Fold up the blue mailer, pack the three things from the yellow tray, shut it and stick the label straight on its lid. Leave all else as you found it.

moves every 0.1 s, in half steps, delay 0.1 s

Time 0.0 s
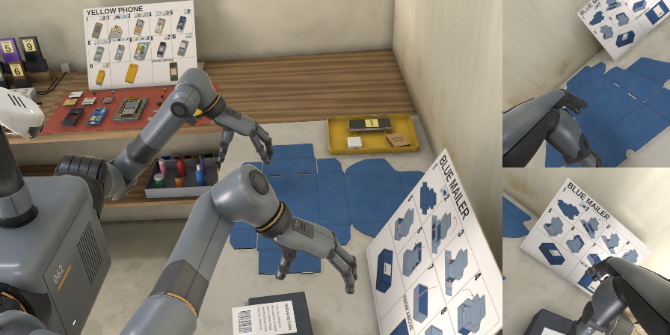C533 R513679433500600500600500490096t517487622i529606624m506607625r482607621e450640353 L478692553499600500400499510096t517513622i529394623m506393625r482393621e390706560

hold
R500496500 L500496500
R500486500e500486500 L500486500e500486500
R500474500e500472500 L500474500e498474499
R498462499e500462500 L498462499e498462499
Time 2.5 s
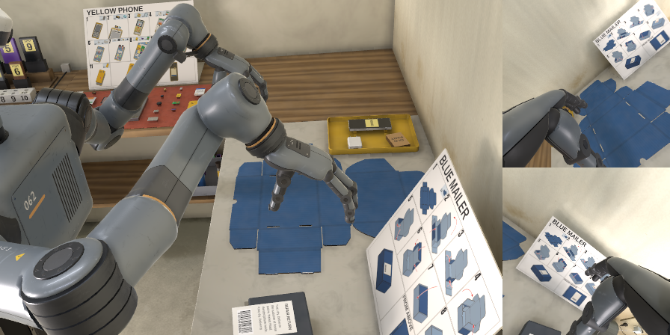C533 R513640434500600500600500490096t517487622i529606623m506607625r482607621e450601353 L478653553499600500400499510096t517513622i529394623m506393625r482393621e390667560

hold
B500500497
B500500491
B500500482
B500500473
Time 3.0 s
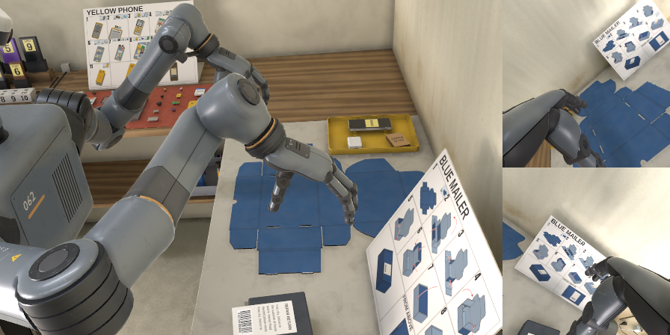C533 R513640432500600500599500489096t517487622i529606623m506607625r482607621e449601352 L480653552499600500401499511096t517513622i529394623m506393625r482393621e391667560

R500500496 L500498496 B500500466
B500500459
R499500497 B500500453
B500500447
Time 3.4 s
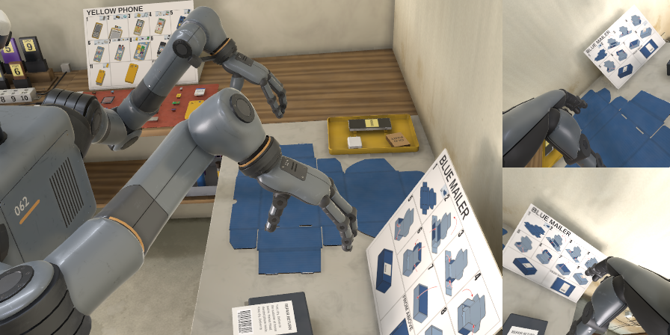C533 R511640416500600500598500478096t517487622i529606623m506607625r482607621e440601345 L490653539499600500402499522096t517513622i529394623m506393625r482393621e402667557

L501498498 B500500442
B500500436
R499500497 L501500498 B500500430
B500500426
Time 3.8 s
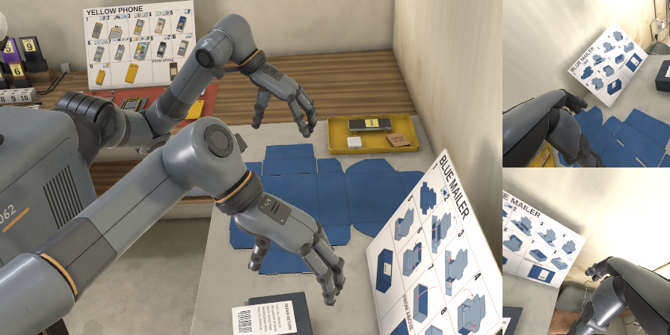C533 R503640392500600500592500461096t517487622i529606623m506607625r482607621e421601335 L505653517499600500408499539096t517513622i529394623m506393625r482393621e421666551

B500500423
B500500420
R498498500 B500500417
B500500415
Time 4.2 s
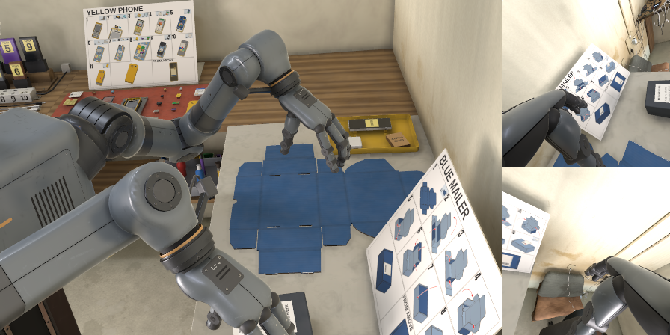C533 R487640363500600500580500441096t517487622i529606623m506607625r482607621e395601327 L518653484499600500419499559096t517513622i529394623m506393625r482393621e443666537

L498498498 B500500416
B500500416
B500500417
B500500417
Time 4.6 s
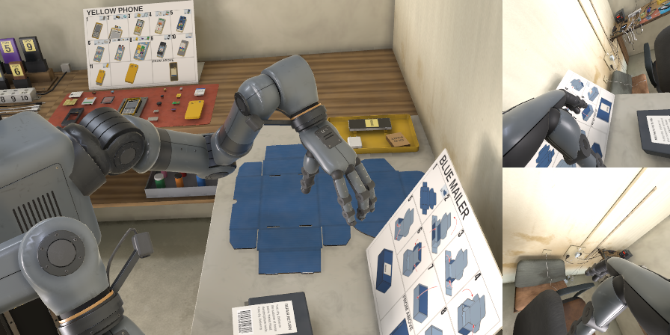C533 R462640337500600500563500422096t517487622i529606623m506607625r482607621e364601325 L523653446499600501437499578096t517513622i529394623m506393625r482393621e464666517

B500500420
B500500423
B500500426
B500500431
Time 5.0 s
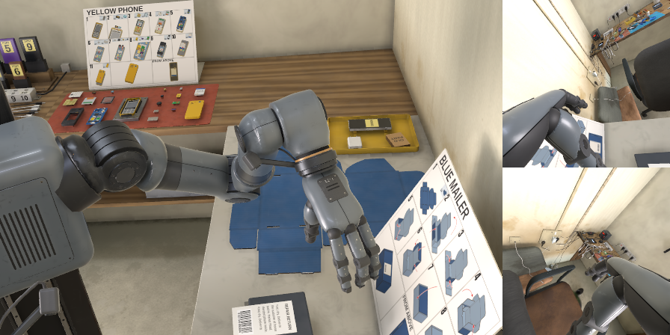C533 R434640319500600500543500410096t517487622i529606623m506607625r482607621e335601331 L519653411500600501457499590096t517513622i529394623m506393625r482393621e478666493

L501500502 B500500436
B500500442
B500500448
R503500500 B500500454
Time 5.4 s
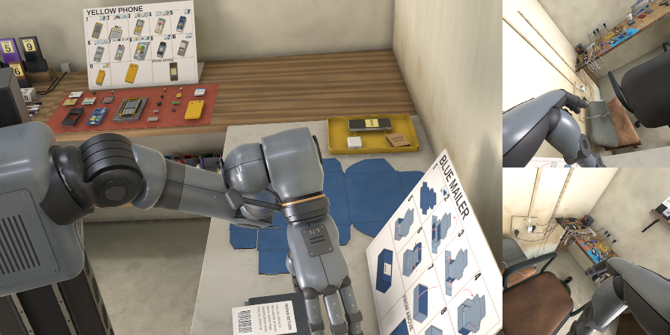C533 R407640309500600500523500403096t517487622i529606623m506607625r482607621e309601343 L508653382500600501476499597096t517513622i529394623m506393625r482393621e486666467

B500500461
L501500502 B500500469
B500500477
L501500504 B500500484
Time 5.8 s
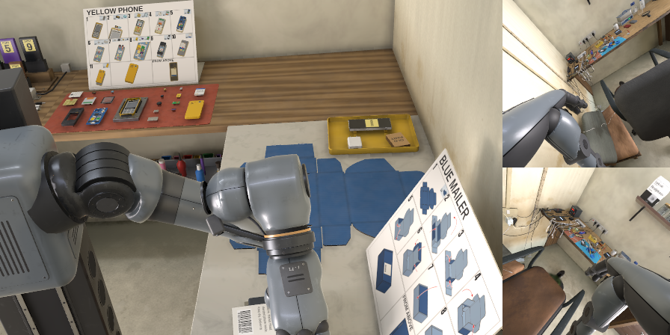C533 R394640307500600500514500401096t517487622i529606623m506607625r482607621e301601349 L502653370500600501485499599096t517513622i529394623m506393625r482393621e488666458

R503498503 B500500491
B498500497
B491500500
R501500501 B481500501
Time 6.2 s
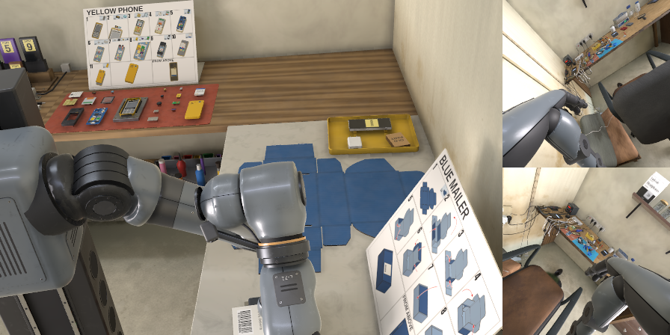C533 R391640307500600500512500401096t517487622i529606623m506607625r482607621e298601351 L500653367500600501488499599096t517513622i529394623m506393625r482393621e488666454

B470500501
B461500500
B453500500
B446500499
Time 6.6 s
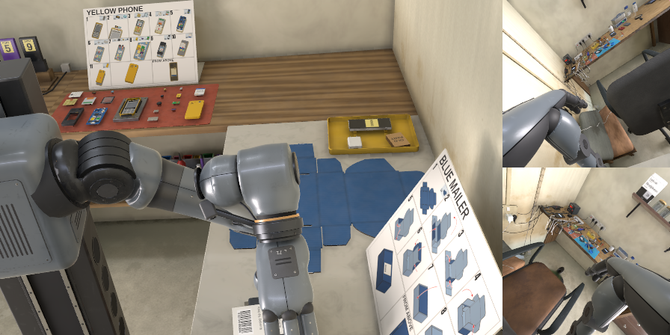C533 R389640324500600500512500401096t517487622i529606623m506607625r482607621e296601368 L498653384500600501488499599096t517513622i529394623m506393625r482393621e486666471

B440500499
L500498503 B435500499
B433500499
B431500499
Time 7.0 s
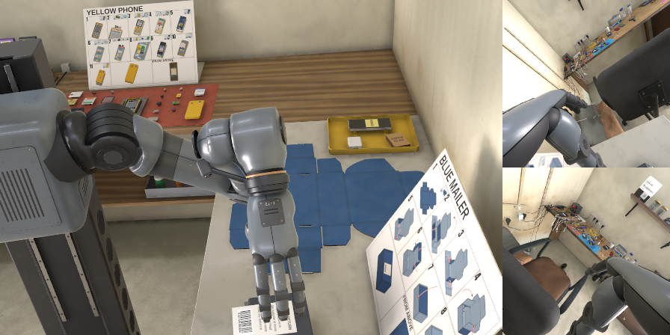C533 R386640347500600500512500401096t517487622i529606623m506607625r482607621e294601388 L495653407500600501488499599096t517513622i529394623m506393625r482393621e483666491

B432500499
B434500499
B437500499
B442500499
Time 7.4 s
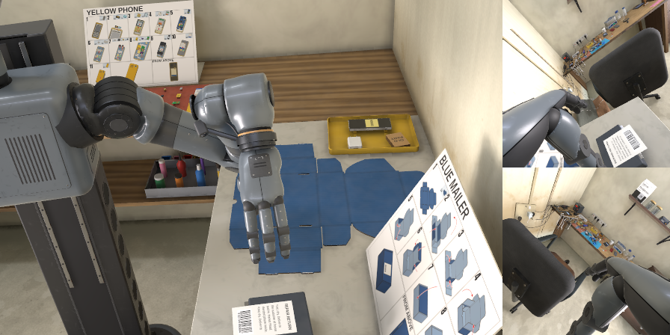C533 R382640377500600500512500401096t517487622i529606623m506607625r482607621e290601417 L491652437500600501488499599096t517513622i529394623m506393625r482393621e480666520

B449500499
B457500499
B465500499
B474500499
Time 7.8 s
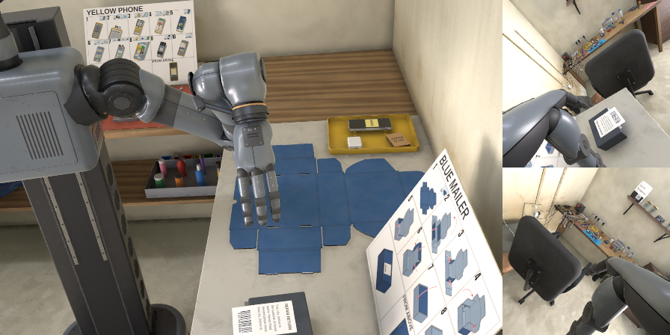C533 R379640398500600500511500401096t517487622i529606623m506607625r482607621e287601440 L488652458500600500488500599096t517513622i529394623m506393625r482393621e477666542

B485500500
B494500501
B499500505
B501500511
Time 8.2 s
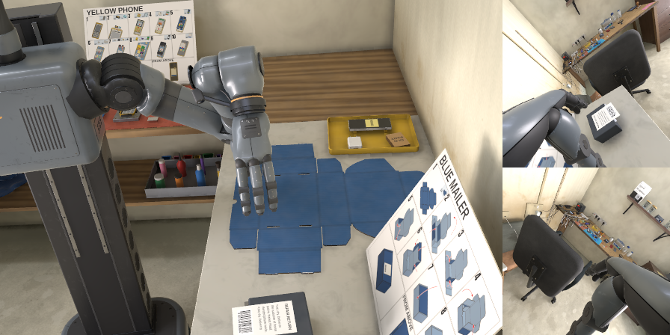C533 R378640404500600500511500401096t517487622i529606623m506607625r482607621e286601448 L488652463500600500489500599096t517513622i529394623m506393625r482393621e476667550

B500500520
L501500504 B500500529
B500500536
L503500503 B500500543
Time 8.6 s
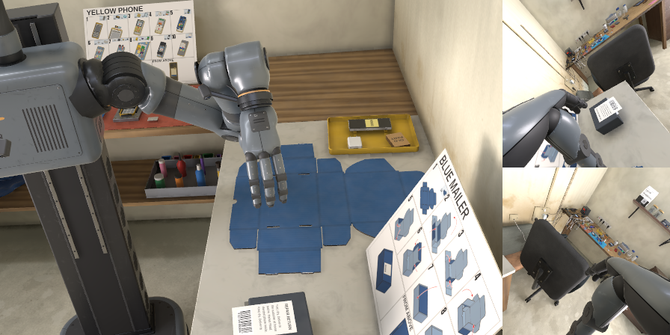C533 R387640404500600500518500402096t517487622i529606623m506607625r482607621e291601444 L493653471500600501482499598096t517513622i529394623m506393625r482393621e475666555

B500500548
R503500500 B500500554
B500500560
B500500566
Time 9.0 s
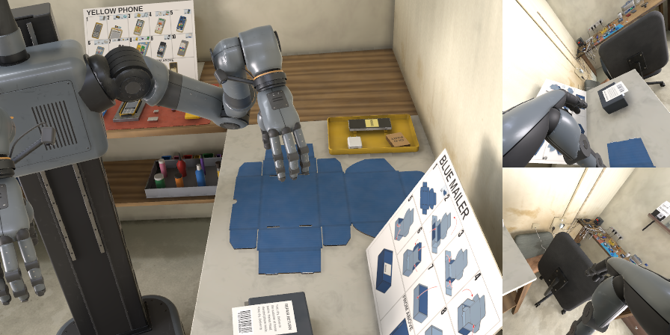C533 R408640410500600500532500405096t517487622i529606623m506607625r482607621e306601435 L502653491500600501468499595096t517513622i529394623m506393625r482393621e472667572

L499500503 B500500570
L499500503 B500500574
R500500500 B500500578
B500500581
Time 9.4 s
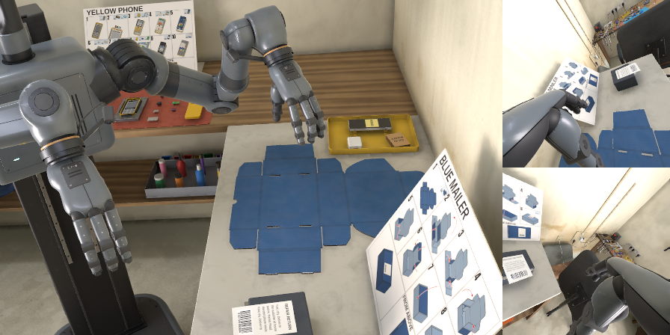C533 R435640423500600500551500414096t517487622i529606623m506607625r482607621e329601426 L510653523500600501448499586096t517513622i529394623m506393625r482393621e464667594

B500500583
L501500502 B500500585
B500500585
B500500585
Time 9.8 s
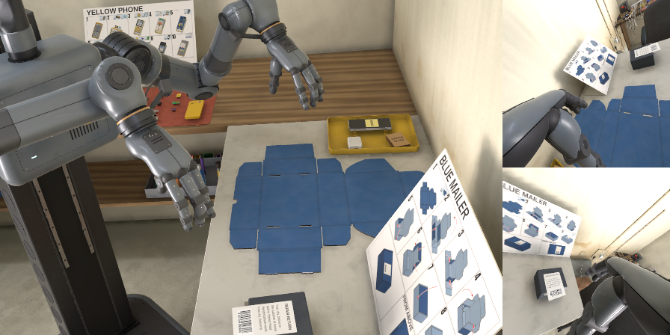C533 R466640448500600500573500432096t517487622i529606623m506607625r482607621e366601422 L509653565499600500426499568096t517513622i529394623m506393625r482393621e443667623

B500500584
B500500583
B500500580
B500500576
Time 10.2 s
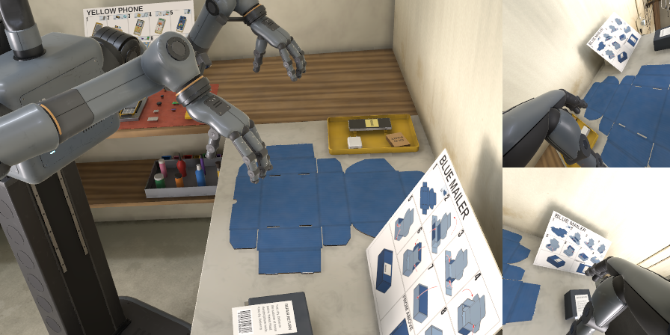C533 R484640473500600500586500450096t517487622i529606623m506607625r482607621e389601425 L501653597499600500413499550096t517513622i529394623m506393625r482393621e426667637

B500500573
B500500570
B500500564
L501498498 B500500559
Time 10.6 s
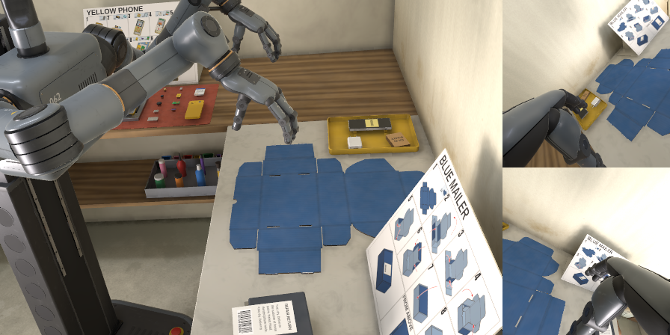C533 R496640501500600500595500469096t517487622i529606623m506607625r482607621e414601434 L486653626499600500405499530096t517513622i529394623m506393625r482393621e404667649

B500500552
R499500497 B500500546
B500500539
R499500497 B500500533
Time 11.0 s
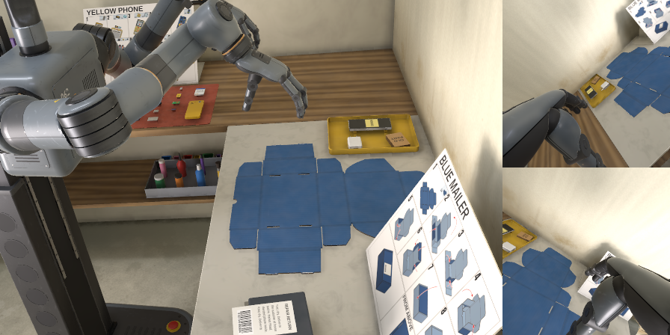C533 R500640522500600500599500484096t517487622i529606623m506607625r482607621e431601444 L472653644499600500401499515096t517513622i529394623m506393625r482393621e386667655

L501500498 B500500525
B500500518
R500500496 L502500497 B500500510
hold
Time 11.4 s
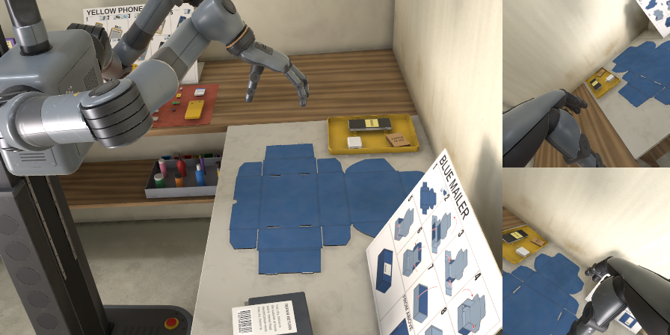C533 R501640532500600500600500491096t517487622i529606623m506607625r482607621e439601450 L465653651499600500400499508096t517513622i529394623m506393625r482393621e377667656

hold
B500500500 E499500
E486507
E458519
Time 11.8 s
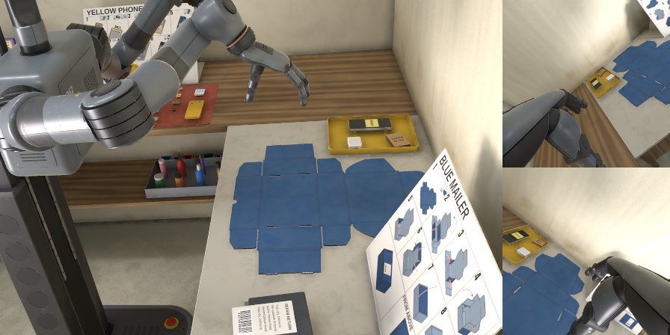C533 R502640532500600500600500492096t517487622i529606623m506607625r482607621e440601450 L464653651499600500400499508096t517513622i529394623m506393625r482393621e377666656

E424535
E397547
E386553
E394549
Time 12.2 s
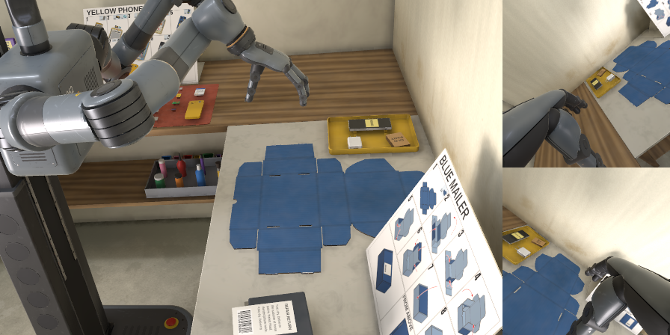C533 R502640532500600500600500492096t517487622i529606623m506607625r482607621e440601450 L464653651499600500400499508096t517513622i529394623m506393625r482393621e377666656

E421537
hold
hold
hold
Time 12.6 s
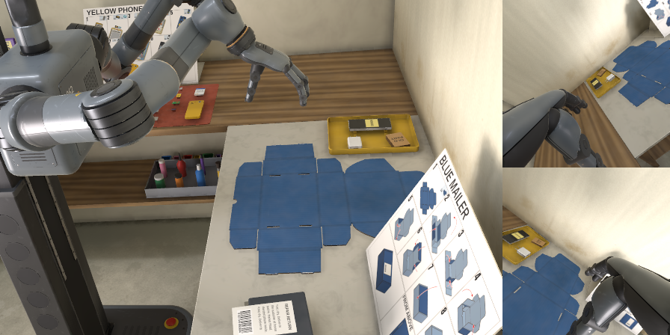C533 R502640532500600500600500492096t517487622i529606623m506607625r482607621e440601450 L464653651499600500400499508096t517513622i529394623m506393625r482393621e377666656

hold
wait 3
Lt504498501i500498499
Lt530479502i501494497m500493499r500498499
Lt555450491i503477487m500482496r499488495
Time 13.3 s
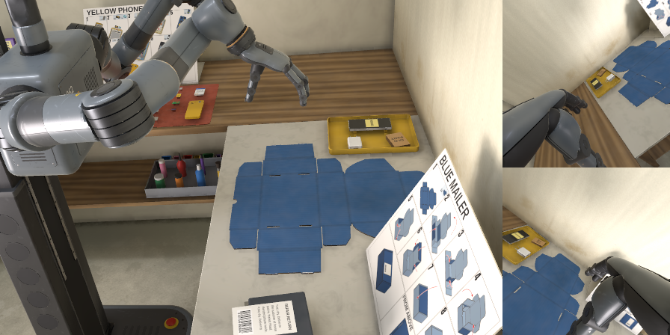C533 R502640532500600500600500492096t517487622i529606623m506607625r482607621e440601450 L464653651499600500400499508096t518512622i529394623m506393625r482393621e377666656

Lt554423471i503469480m500467487r498481491
Lt519414455i503471478m500469484r497469480
Lt486432461i502486487m500479487r498480487
Lt476463479i501495494m500487489r499490492
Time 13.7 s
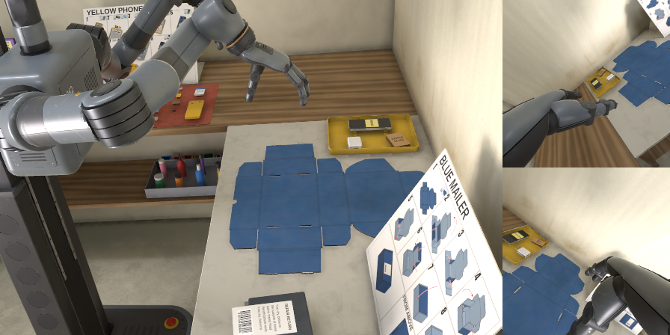C533 R502640532500600500600500492096t517487622i529606623m506607625r482607621e440601450 L464653651499600500400499508056t583435596i532365605m506360613r480371610e377666656

Li500497496m500493493r499494493
Lt492495498i500497496
Rt504502501i500502499
Rt530521502i501506497m500507499r500502499
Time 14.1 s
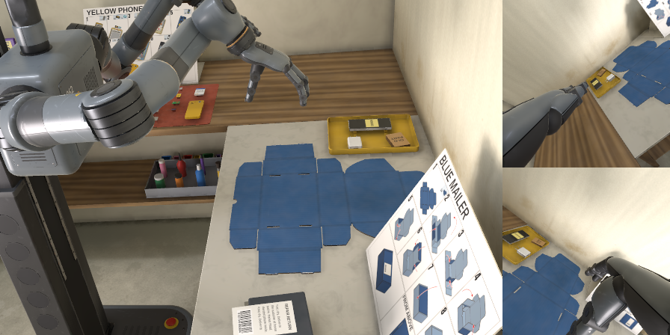C533 R502640532500600500600500492096t517487622i529606623m506607625r482607621e440601450 L464653651499600500400499508028t560398574i533358598m506348602r478357598e377666656

Rt555551491i503523487m500517496r499512495 Lt500500499
Rt554577471i503531480m500533487r498520491 Lt501500500
Rt519586455i503529478m500531484r497531480 Lt499500500
Rt486568461i502514487m500521487r498520486
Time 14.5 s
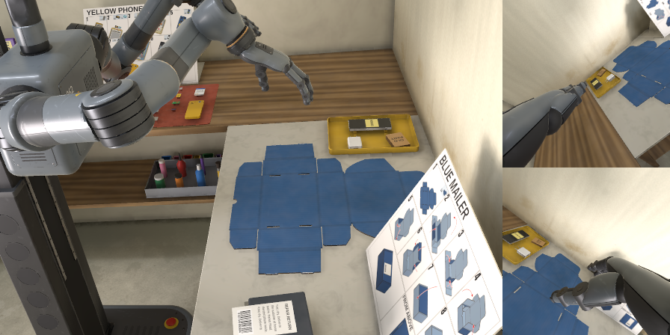C533 R502640532500600500600500492066t581550605i532631609m506634616r480624614e440601450 L464653651499600500400499508028t559397574i533358597m506347602r478356597e377666656

Rt476537479i501505494m500513489r499510491
Ri500503496r499506493
Rt492505498i500503496m500504495
Rr500504497
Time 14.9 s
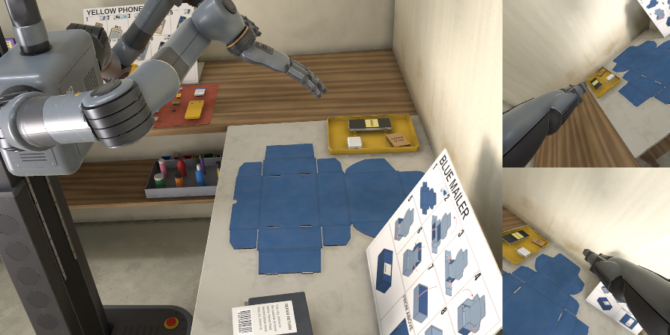C533 R502640532500600500600500492028t561601575i533640599m506651603r479640601e440601450 L464653651499600500400499508028t557397574i533358597m506347602r478356597e377666656

Rm500501499 L506500498500500498500
Rt501500500 L518502495500500496500
Rr500500499 L529502492498502494500e506496504
Rt499500500r500501498 L541504487497502490500e508494505
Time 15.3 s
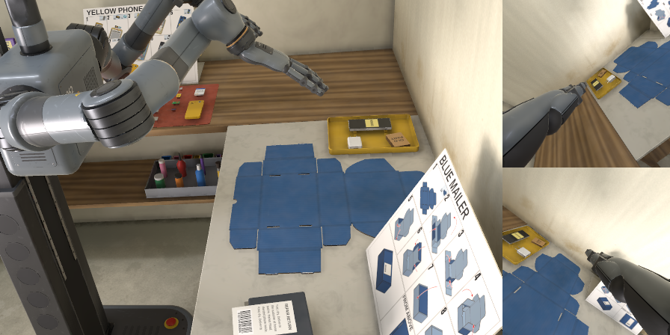C533 R501640532500600500600500492028t560603574i533642597m506653601r478644597e440601450 L467653651501600500400501508028t557397574i533358597m506347602r478356597e378666657

L553506482497502486500e510494505
Rr500501498 L564508477497502482500e514496503
Rr500502497 L572508472496504480500e516492505
L580512468498504478500e519490507
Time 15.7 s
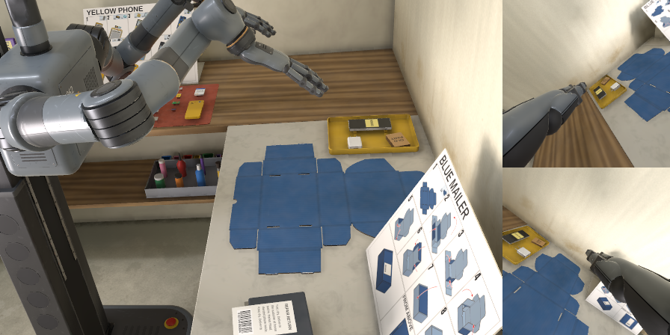C533 R502640532500600500600500492028t558603574i533642597m506653601r478642600e440601450 L478654647510600498401510509028t557397574i533358597m506347602r478356597e380665658

Rr500503497 L583516462498506476500e519490507
L587518457498508474500e521490506
Rr500503496 L587522451498508472500e521488506
L584526445498512470500e521486506
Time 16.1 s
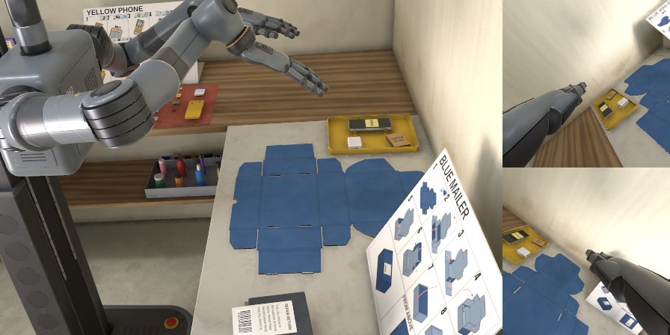C533 R502640532500600500600500492028t558603574i533642597m506653601r478644598e440602450 L496657639525597496404526513028t557397574i533358596m506347602r478356597e384662659

Rr500500499 L580528442500514468500e523486506
Rr500499501 L576528438503516466500e526486504
L571522432507520461500e532488502
L564514421513526457500e538488501
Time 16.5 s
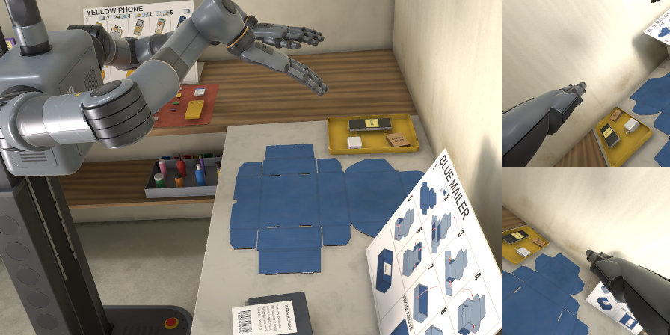C533 R502640532500600500600500492028t558603574i533642597m506653601r478645596e440601450 L515663627545589494414546523028t557397574i533358596m506347602r478356597e390659661

L551510408517534457500e542488499
L530516393521542458500e542486499
L505534381523552462500e542482499
L479554377526560472500
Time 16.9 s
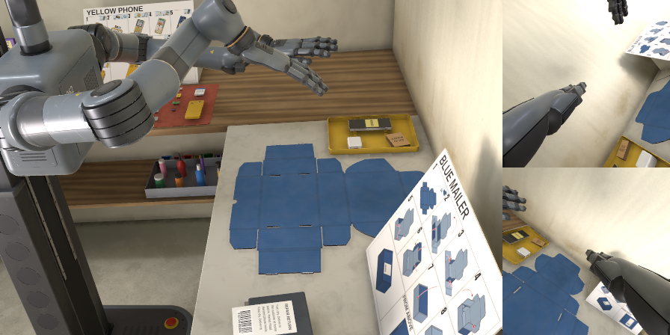C533 R502640532500600500600500492028t558603574i533642597m506653601r478644597e440601450 L527665608568572490439564548028t557397574i533358596m506347602r478356597e399655661

L459570385525564486500e540476497
L448576402520564498500e544466499
L445578430515556515500e546460498
L451570462514546529500e546454498
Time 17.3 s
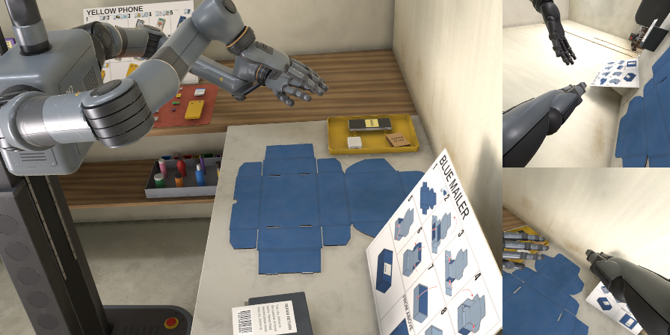C533 R502640532500600500600500492028t558603574i533642597m506653601r478644597e440601450 L519681581566568469480556580028t557397574i533358596m506347602r478356597e410648661

L455564491517536537500e546448496
L457560519521528541500e538448497
L461556539525520542500e534452495
L464550553527514542500
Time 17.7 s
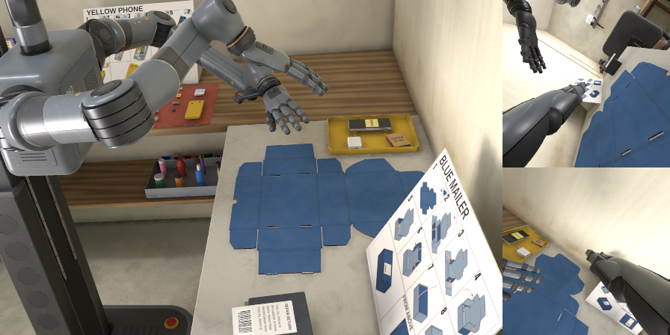C533 R502640532500600500600500492028t558603574i533642597m506653601r478644597e440601450 L510694580541584465488543590028t557397574i533358596m506347602r478356597e417640660

L467542563527508540500
L471534568527502536500
L475524568527498532500
L477518562524496528500
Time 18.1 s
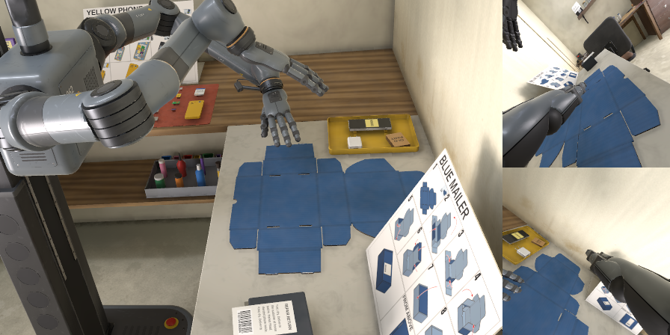C533 R502640532500600500600500492028t558603574i533642597m506653601r478644597e440601450 L501704593513597481484520597028t557397574i533358596m506347602r478356597e421631660

L482512554520496521500e506474500
L487508541515498515500e506476498
L492502529509498511500e506486498
L495500514504498506500e502496500
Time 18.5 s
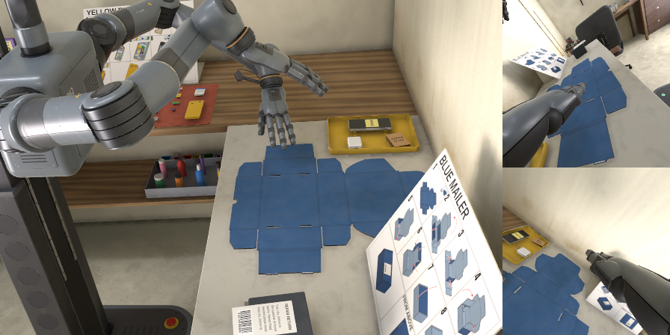C533 R502640532500600500600500492028t558603574i533642597m506653601r478644597e440602450 L497707605496600496480503598028t557397574i533358596m506347602r478356597e422626659

hold
L500500500
hold
hold
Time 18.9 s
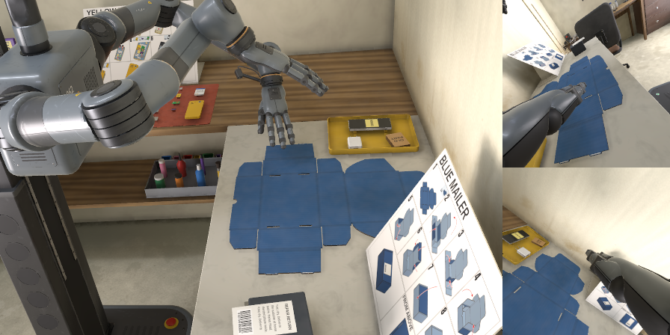C533 R502640532500600500600500492028t558603574i533642597m506653601r478644597e440601450 L496707607494600498479501598028t557397574i533358596m506347602r478356597e422625659

hold
R504500500502500498500
R514502497504500494500
R524504494505500490500
R533506489509500483500
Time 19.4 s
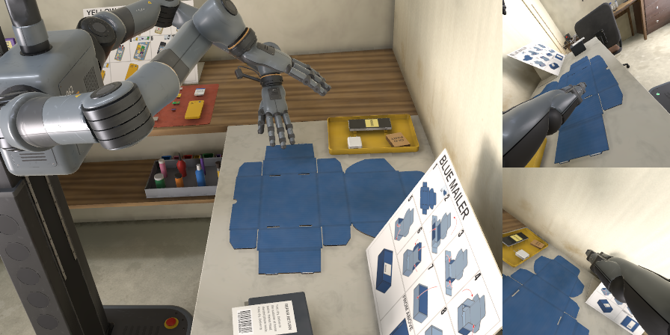C533 R504641532503600502600497492028t558603574i533642597m506653601r478644597e439602450 L496707607494600498479501598028t557397574i533358596m506347602r478356597e422625659

R541508489510498479500e491512481
R545510487512496475500e488516477
R549508486514494471500e486520473
R549510486514490469500e484526469
